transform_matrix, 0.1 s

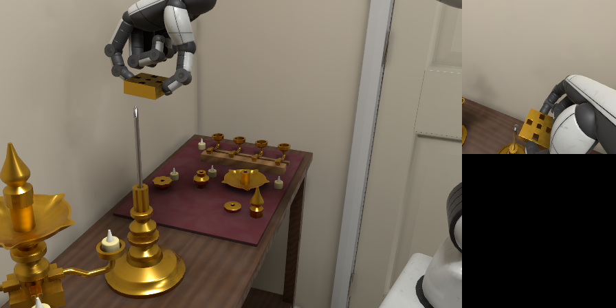R 583 278 1093, -10 36 -93, 96 27 0, 34, tips 23 28 166, 23 101 159, 9 64 89, -14 61 79, -31 59 72. Base. Camera -2 868 1345, 52 -75 -42, -82 -58 2
matrix: -0.251 0.963 -0.103 0.583 0.893 0.271 0.360 0.278 0.375 -0.001 -0.927 1.093; gripper: 0.034; thumb: 0.023 0.028 0.166; index: 0.023 0.101 0.159; middle: 0.009 0.064 0.089; ring: -0.014 0.061 0.079; little: -0.031 0.059 0.072
base: 0.000 0.000 0.000

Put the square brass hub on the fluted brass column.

matrix: -0.253 0.961 -0.109 0.581 0.892 0.275 0.359 0.283 0.375 -0.006 -0.927 1.095; gripper: 0.018; thumb: 0.025 0.052 0.160; index: 0.026 0.083 0.152; ring: -0.015 0.060 0.080
